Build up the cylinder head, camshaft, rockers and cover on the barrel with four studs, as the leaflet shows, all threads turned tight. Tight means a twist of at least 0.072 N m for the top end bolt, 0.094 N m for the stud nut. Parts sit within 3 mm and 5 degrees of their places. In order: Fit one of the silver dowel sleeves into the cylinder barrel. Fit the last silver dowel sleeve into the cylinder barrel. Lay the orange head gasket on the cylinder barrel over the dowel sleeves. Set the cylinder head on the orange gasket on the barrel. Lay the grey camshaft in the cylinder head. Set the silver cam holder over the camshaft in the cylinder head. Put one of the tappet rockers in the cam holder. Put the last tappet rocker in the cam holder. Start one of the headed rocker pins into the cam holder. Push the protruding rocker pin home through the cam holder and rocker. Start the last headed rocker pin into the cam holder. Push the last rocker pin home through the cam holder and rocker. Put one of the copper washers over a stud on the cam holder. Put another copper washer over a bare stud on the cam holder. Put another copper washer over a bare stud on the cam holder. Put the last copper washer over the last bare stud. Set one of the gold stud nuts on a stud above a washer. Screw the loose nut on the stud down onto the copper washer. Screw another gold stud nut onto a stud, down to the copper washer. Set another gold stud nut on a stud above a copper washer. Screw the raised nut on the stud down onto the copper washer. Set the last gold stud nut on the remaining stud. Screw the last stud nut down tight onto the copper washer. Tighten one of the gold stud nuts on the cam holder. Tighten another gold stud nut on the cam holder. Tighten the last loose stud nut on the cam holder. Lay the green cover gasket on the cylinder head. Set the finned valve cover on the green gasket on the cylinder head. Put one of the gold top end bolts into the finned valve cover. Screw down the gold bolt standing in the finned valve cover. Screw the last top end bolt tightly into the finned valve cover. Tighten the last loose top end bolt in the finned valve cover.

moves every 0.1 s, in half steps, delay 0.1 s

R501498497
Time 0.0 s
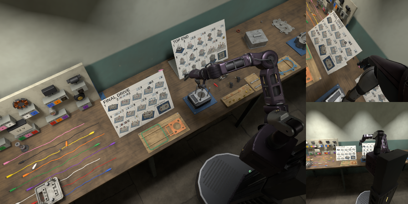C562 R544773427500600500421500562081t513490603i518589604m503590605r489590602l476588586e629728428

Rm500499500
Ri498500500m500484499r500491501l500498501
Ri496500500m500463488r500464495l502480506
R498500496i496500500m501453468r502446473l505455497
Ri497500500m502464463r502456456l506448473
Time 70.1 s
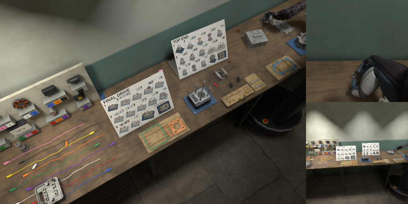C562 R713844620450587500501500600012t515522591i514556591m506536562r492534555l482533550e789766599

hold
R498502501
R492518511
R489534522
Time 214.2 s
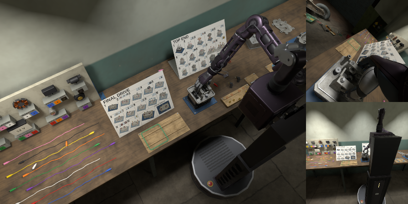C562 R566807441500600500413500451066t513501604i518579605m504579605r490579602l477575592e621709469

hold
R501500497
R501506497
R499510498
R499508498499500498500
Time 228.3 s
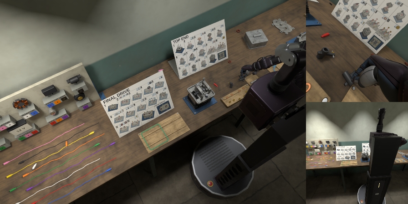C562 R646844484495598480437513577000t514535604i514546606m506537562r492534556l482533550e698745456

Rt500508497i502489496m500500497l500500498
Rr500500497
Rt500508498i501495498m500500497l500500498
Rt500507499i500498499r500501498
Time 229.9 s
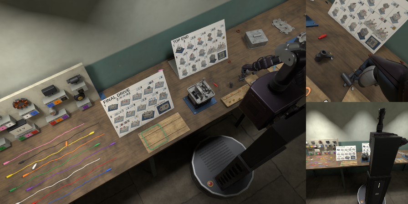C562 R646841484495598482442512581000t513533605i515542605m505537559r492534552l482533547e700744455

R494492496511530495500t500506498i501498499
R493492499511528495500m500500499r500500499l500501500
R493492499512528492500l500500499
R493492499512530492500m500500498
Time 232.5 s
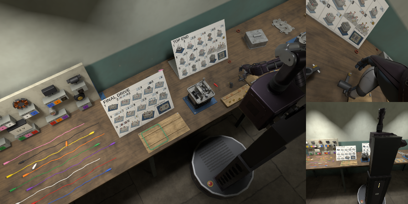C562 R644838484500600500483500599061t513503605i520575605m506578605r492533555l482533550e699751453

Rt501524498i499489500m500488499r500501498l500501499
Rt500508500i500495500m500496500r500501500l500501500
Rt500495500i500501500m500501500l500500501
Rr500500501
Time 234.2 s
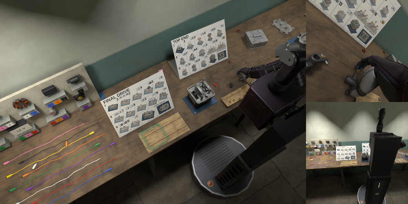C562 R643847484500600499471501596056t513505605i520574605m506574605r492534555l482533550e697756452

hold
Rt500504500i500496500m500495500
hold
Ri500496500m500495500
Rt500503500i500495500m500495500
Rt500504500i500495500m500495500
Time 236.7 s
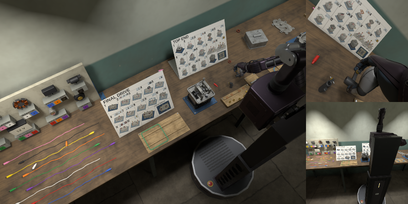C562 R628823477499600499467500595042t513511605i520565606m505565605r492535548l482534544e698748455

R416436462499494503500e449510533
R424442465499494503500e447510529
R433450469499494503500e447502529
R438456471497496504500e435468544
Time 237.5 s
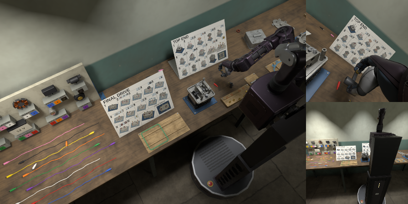C562 R596800463494600498459500591042t513511605i520565606m505565605r492535547l482534543e667736474

R406470456497494504500e370442506
R400488454497494504500e369454490
R400506454500494504500t499510499i500495499r500501499l500501499e367462476
R402518453500492504500e377478466
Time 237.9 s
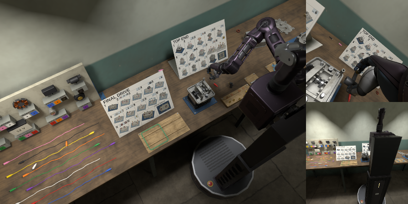C562 R575796454492600496456500590042t513511605i520565606m505565605r492535547l482534543e639722475

R416520460499492503500e408496469
R457512477
hold
R502498499
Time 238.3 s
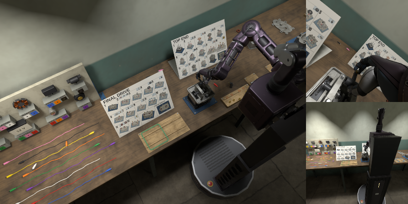C562 R561799448491599496452499588040t511512604i521566605m505562605r492536547l482535542e619720469

Rt503509499i498493499m500499500r500501500
R501500497499504498500
R504506498503510492500
R504514498503512489500
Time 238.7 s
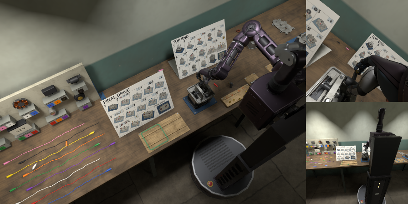C562 R562799448491600496454500589040t513512604i520566605m504562605r492536547l482535542e619720469

R501518497503508492500
R501516497
R501508497
hold
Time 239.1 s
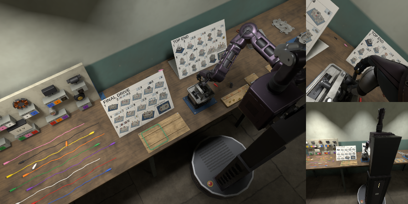C562 R563803448496600498458501591040t513512604i520566605m504562605r492536547l482535542e616723468

hold
R498500496502494499500
R498502496504490498500
R498500496504492498500
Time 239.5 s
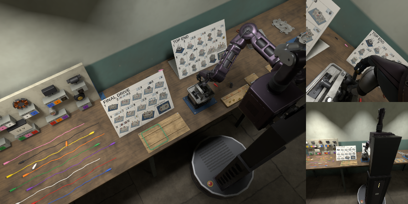C562 R563803448497600498456500590040t513512604i520566605m504562605r492536547l482535542e615723468

hold
hold
hold
R499502498
R499506498
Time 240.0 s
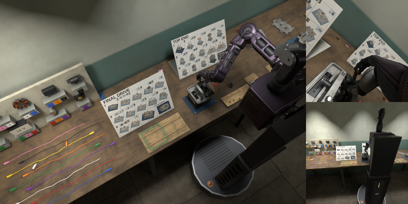C562 R562803448497600499454499589040t513512604i520566605m504562605r492536547l482535542e615723468

R498510496
R498512496
R501510497
R501510497t500507499i500494500m501496499
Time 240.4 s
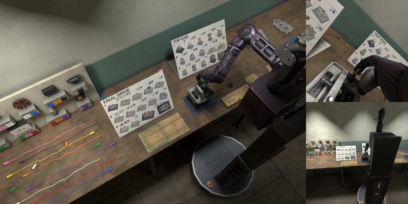C562 R562805448497600499454499589032t514518604i519562605m505561605r492536547l482535542e615725468

R501500497t499505500i500494500m500495500
hold
Rt499504499i500493499m500496499
R500500496i500493499m500497499r500500501l500500501
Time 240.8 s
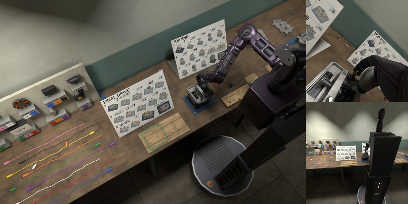C562 R562805448497600499454499589026t514522604i520561605m505557605r492536547l482535542e615725468

Rt500504499r500499501
Rt500503500i499493499m500497500
Ri499493499
Rt500502500i499493499m500497500
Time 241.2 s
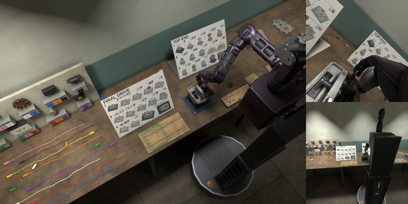C562 R562805449497600499454499589019t513526603i520560605m505555604r492536548l481535543e615725468

Rt500503500i499492499m500497500r499501499
Rl501500499
R501496493
R501486493
R502482495
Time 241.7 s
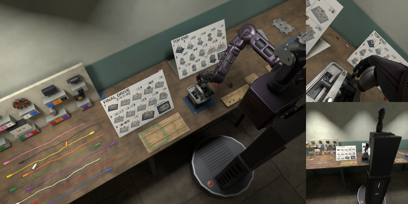C562 R562805449497600500454499589014t513529603i520559606m505552604r491536547l482535543e615725468

Rt500502499i499491498m500498499
Rt500501500i499493499m500498500
R500500496r500499501l500500501
hold
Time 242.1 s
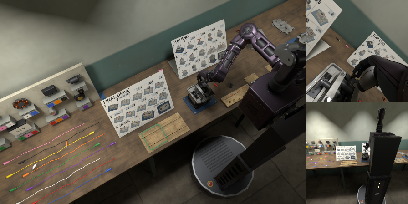C562 R562803448497600499454499589010t514530603i520554605m505550604r491536547l482535543e616723468

Rt500501500i500494499
Rr500500501l501500501
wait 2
R500502496
R499504498
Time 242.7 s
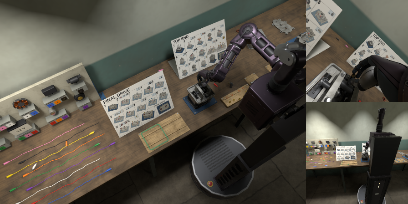C562 R562803448497600499454499589009t514530603i521554606m505549604r491536549l482535544e616723468

R499508498
R497510499
R497510499
R499510498
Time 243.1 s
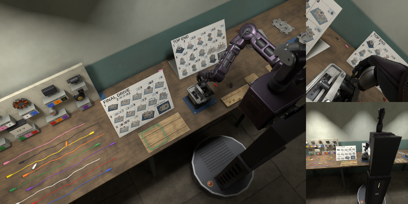C562 R562804449497600499454499589008t514530603i521553606m505549604r491536549l482535544e616724468

R499510498
Rt500501500m500499500
Rt500502499i499494498
R501500497t500503499i499492498m500497499r500500499l500500499
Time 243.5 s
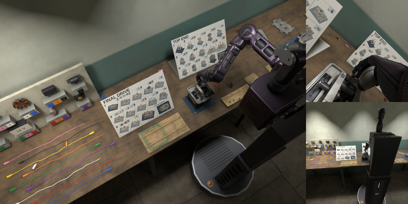C562 R561805450497600499454499589008t514531603i521554606m505549604r491536549l482535544e616725468

hold
hold
R500500496r500501499
Ri498493498
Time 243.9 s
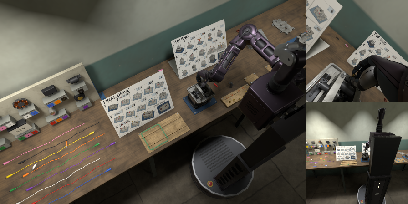C562 R561805450497600499454499589006t514532602i521553606m505546603r491536548l482535543e616725468

Ri498494498
R500500496t500501500i499498499
Rt500499500i501501500m500501500r500499500
Rt500497500i501503500m500503500
Rt500494500i501504500m500505500
Rt500485501i500513499m500516501r500499503l500500502
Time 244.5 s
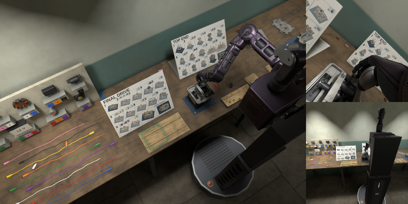C562 R561805450497600499454499589008t513531602i521555606m505547603r492536547l482535543e616725468

Rt500486502i499512499m500516502l500499503
Rt499488502i499507500r500498504
Ri499501500m501506501r500499505l501499504
hold
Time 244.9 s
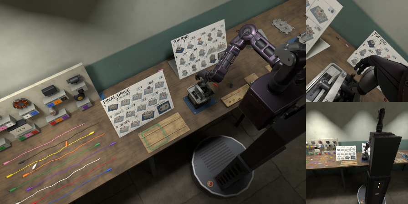C562 R561805450497600499454499589036t513517604i521567605m505563605r492534550l482534546e616725468

Rt500498500l501499503
Rr500500502
Rl500500501
Rl500500501
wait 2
R499498498
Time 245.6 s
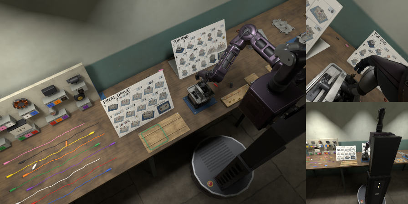C562 R561805450497600499454499589041t513513605i520566605m506565605r492534556l482533550e616725468

R499488498
R499476498
R501456497e502460499
R501440497e499434494
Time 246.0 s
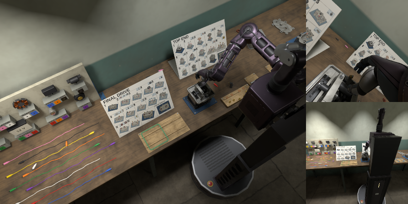C562 R561802450497600499454499589041t513513605i520566605m506565605r492534556l482533550e616723468

R498454496e495444491
R500480496
hold
hold
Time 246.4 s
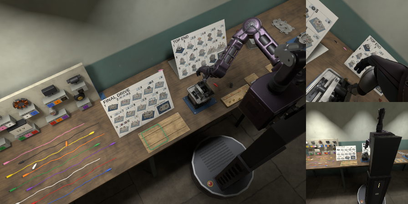C562 R562794450497600499454499589041t513513605i520566605m506565605r492534556l482533550e616713467

hold
Rt500498500i499502500m499498499
Rt500492501i498509501m499487492
Rt500484500i495517500m499476479
Rt500480499i494519499m500475464
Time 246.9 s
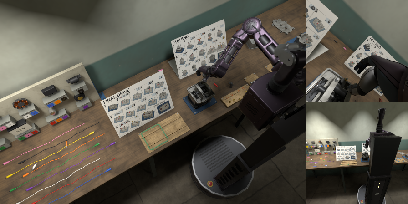C562 R562794450497600499454499589042t512511605i519569606m505561603r492534556l482533550e616713467

Rt500484498i498514498m499486469
Ri498508498m500495482
Ri497502499m501499492
Ri497500500m501499495
